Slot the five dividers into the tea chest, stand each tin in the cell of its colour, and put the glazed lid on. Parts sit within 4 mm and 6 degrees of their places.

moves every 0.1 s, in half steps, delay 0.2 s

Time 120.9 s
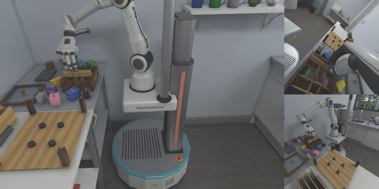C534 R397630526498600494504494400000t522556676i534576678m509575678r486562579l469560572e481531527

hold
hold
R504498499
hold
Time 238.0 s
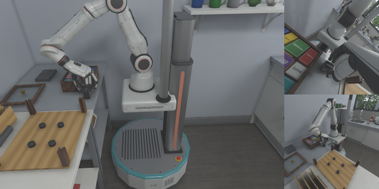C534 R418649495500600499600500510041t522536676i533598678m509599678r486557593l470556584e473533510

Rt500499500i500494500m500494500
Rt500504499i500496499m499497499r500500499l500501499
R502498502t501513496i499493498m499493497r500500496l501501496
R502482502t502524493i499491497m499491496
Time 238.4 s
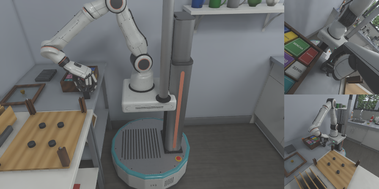C534 R418650495499600499600501510034t521537677i534593679m509593679r486557594l470555585e472533510

R500462502r500500496l501501496
R499428506t502523494i499489497m500490496r500500496l501501496
R498406512r500500496
R488406536r500501496l500501497
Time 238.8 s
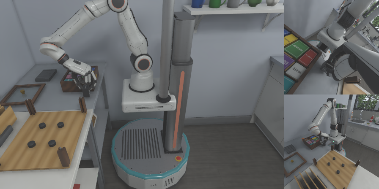C534 R418644495499600499599501510031t522540676i534593678m509593678r486557589l470557580e474532510

R478426561502502498500r499501496l500501497
R467458591
R462484612502504500500r499501496l500501497
R459500622
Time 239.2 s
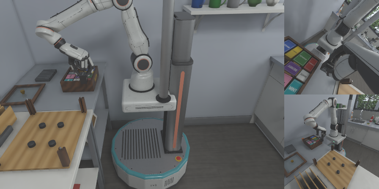C534 R415626505499600498600501509031t522540676i534592678m509593678r486558584l470558576e480530513

R459504624504504499500l500501497
R457508624r500502498
R457512624504502499500
R462514616504504499500
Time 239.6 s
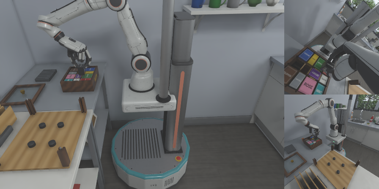C534 R406626531500600498600500506031t522540676i534592678m509593678r486558581l469559573e474532518

R467512603
R474510578
R484506546
R495502523
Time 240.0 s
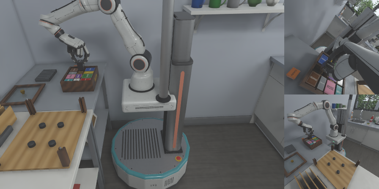C534 R398628552501600498600499504031t522540676i534592678m509593678r486560580l469559572e463537526

hold
R502498500502500502500
hold
hold
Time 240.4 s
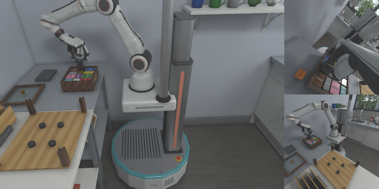C534 R396629559500600499600500505031t522540676i534592678m509593678r486560580l469559572e460539528

R502500500502502502500
R502504500502504502500
R502514500
R502524500
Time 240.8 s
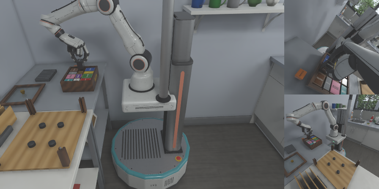C534 R396630559500600501600500503031t522540676i534592678m509593678r486560580l469559572e461538528

R502534500
R502540500
R502540500
R502534500t501516496i498491498m499492497r500501499
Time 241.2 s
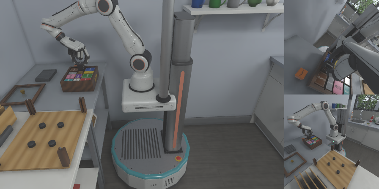C534 R396636559500600501600500503031t522540676i534592678m509593678r486560580l469559572e459539528

R502520500t500506499i499497499m500497499r500501500
R502510500t500499500i500501500m500501500r500499500
Rt500499500i501501500r500499500
Rt500499500i500502500m500502500
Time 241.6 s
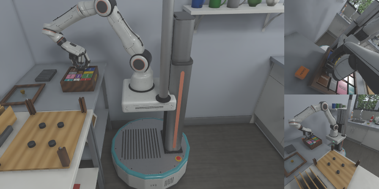C534 R396643559500600501600500503033t521539676i534593678m509593678r486560580l469559572e457541529

Rt500498500i500502500m500502500
Rt500497500i500504500m500504500
Rt500498500r500499503l501498503
Ri500502500r500498509l500498504
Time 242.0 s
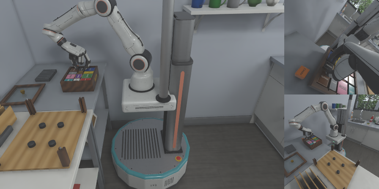C534 R396643559500600501600500503038t521537677i534595678m509596678r486559580l469559572e457541529

Rl501497508
R504498499r500499504l500499505
Rr500500503
R502498500r500500503l500500502
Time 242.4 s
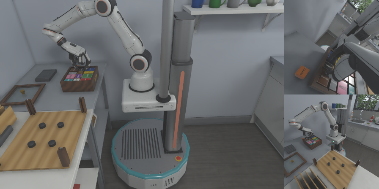C534 R396643559499600501600500503042t521535676i534598678m509599678r486557588l469556578e457541529

Rr499501504l501500502
Rr500500503l501500502
R499488504t500498500i500501500m500501500r500500503l501500502
R490472515l500500502
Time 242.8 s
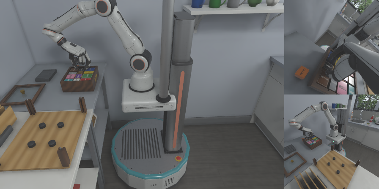C534 R396643559499600501600500503042t521535676i534598678m509599678r486558591l469556581e457540529

R474462536
R459462556498500498500l500499502
R446484569
R443522574
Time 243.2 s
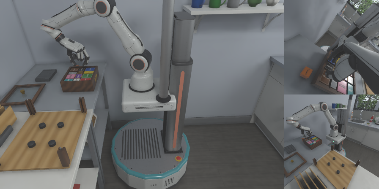C534 R392637564500600500600500503045t521533677i534599678m509599678r486557594l469556583e456541530

R451548563
R467550542
R485532522502498504500
R495512509
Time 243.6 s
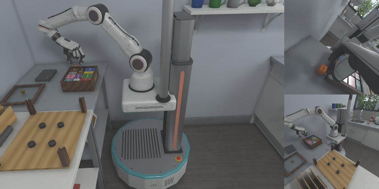C534 R381642578501600499600499502045t521533676i534599678m509599678r486557594l469555585e443553538

hold
R500498500500500502500
hold
R502498500
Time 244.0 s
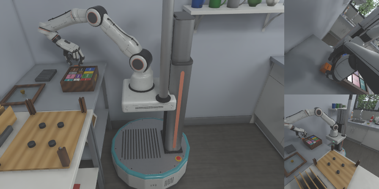C534 R380645580500600500600500503045t521533676i534599678m509599678r486557594l469555585e441556540

R502508498t500501500i499498500m500499500
R502524498t501507499i499495499m500496499r500500498l501500498
R502530500t500505500i500494500m500494500r500499500l501500500
R502518500t500509500i500490500m500490500
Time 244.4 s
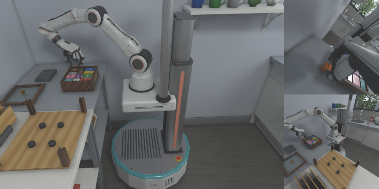C534 R379646580500600500600500503043t521534676i534598678m509599678r486557594l469555585e441556540

R502506500t500508500i500496500m500495500r500500501
Rt500499501i500498500m500494500
Rt501506498i499496498m499497498r500501499l500500499
Rt501514496i499491498m499493497r500500496l500500496
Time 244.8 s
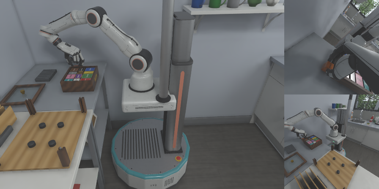C534 R379650580500600500600500503030t521540677i534591678m509592678r486557594l470555585e440557540

R502496500t502523493i498489497m499491496l501500496
R502486500r500500496l501501496
R502470500t502522494i499488497m500490497r500500496l501501496
R502454500m500490496r500500496
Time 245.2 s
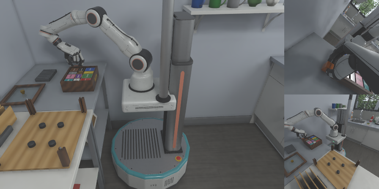C534 R379650580500600499600500503028t521541676i533590678m509590678r486557590l470555581e440557540

R503434496500494500500r499501496l500501497
R509418489500486500500r499501496l500501497
R515414476500470500500
R521418461500450500500r500501496l500501497
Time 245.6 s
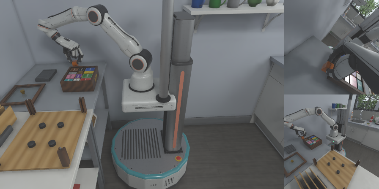C534 R380638579499600499600501506027t521541676i534589678m509590678r486557585l470557577e443554539

R528434450502434498500
R531454444502426498500
R531478442502422500500r500502498l500501499
R533500441502422500500
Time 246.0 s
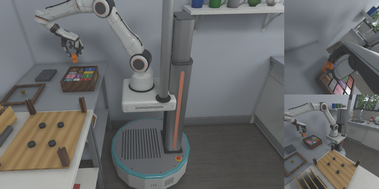C534 R384623571499600499589501545027t521541676i534589678m509590678r486558581l469558573e455542530

R533516443502422500500
R533528443502422500500r499502499
R531532446500426500500
R530532448500430500500
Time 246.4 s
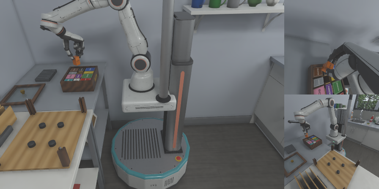C534 R390623560500600500554500584027t521541676i534589678m509590678r486560580l469559573e476531520

R523524459498444500500
R517516472498462500500
R508506487498480502500
R503502496
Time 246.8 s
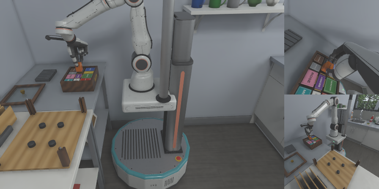C534 R396630548500600501502499600027t521541676i534589678m509590678r485561579l469559572e495527517

R502498500500500500500
hold
hold
R500502502500504502500
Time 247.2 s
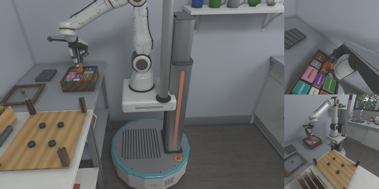C534 R397631547500600500496500600027t521541676i534589678m509590678r485561579l469559572e499527517

R501504504501504504500
R500512502500502502500
R502520502
R502530502
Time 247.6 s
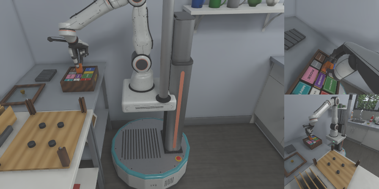C534 R397632547498600501498499600027t521541676i534589678m509590678r485561579l469559572e499527517

R502536502
R500536500
R500530500t502517496i498491498m500493498
R500518500t500506499i499497499m500498499
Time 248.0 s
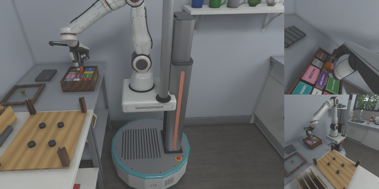C534 R397638547499600501498499600027t521541676i534589678m509590678r485561579l469559572e496527517

R502508500t500499500i500501500m500501500
Rt500499500m500501500
Rt500498500i500502500m500502500
Rt500498500i500502500m500502500
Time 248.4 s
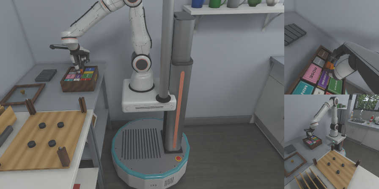C534 R397643547499600501498499600031t521539677i534591679m509591678r485561579l469559572e493527517

Rt500497500i500504500m500504500
Rt500498500i500505500r500498503l501498503
Ri500503500r500499505l501497504
R500498500t500501500r501496506l501497508
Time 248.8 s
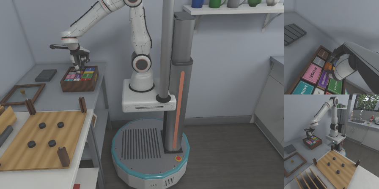C534 R397642547498600501498499600037t521537677i534594679m509595678r486561579l469559573e494527517

R487486494r500498508l500500505
R468470484500496500500r500500506l501500503
R439460467500492500500r500501505l501500502
R411460453500488500500r500500503l500500502
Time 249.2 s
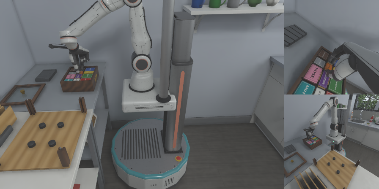C534 R396641546498600501498499600038t521537677i534596679m509596678r486557587l469556580e493528517

R394474445500486498500r500500503l500500502
R388492442498486498500r500499502l500500502
R386508440498486500500
R386516440498486502500l501500502
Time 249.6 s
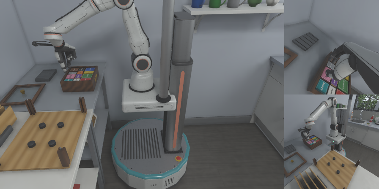C534 R375634536500600501489499599038t521537677i534596679m509596678r486558593l469556582e482530515

R390526441498486502500l501499501
R390534441498486502500
R388542440498484502500
R388546442498484502500
